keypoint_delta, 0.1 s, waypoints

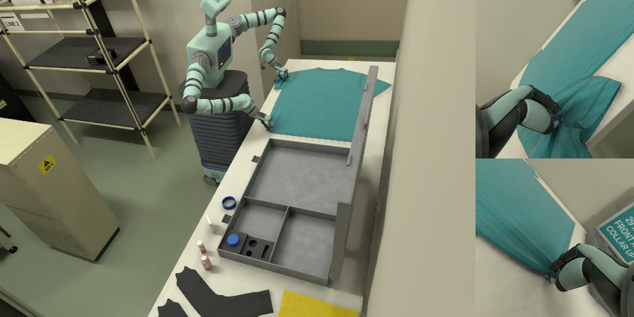R -35 1160 1443, 5 100 -2, 92 -6 -38, 0, tips 15 38 102, 16 50 105, 4 45 104. L 94 1160 1916, 3 100 -1, -93 4 38, 0, tips 14 -37 102, 18 -48 105, 4 -45 104. Base. Camera 1173, -12 68 72, 99 17 0

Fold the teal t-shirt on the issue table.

R505480495500500500500500500t502526484i500476488m500492497 L511460489498500502498500502t504473484i498522489m501509496 B500500500
